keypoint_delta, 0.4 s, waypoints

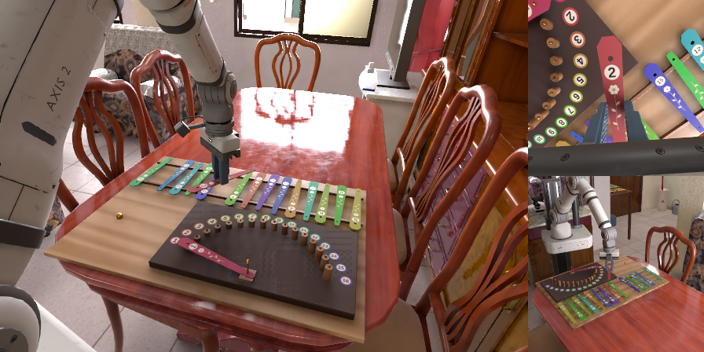R -94 407 679, 0 100 0, -59 0 81, 21. Base. Camera 513, 2 51 86, 100 -3 0

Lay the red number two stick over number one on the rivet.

R505500409475500496525500502 B500500500
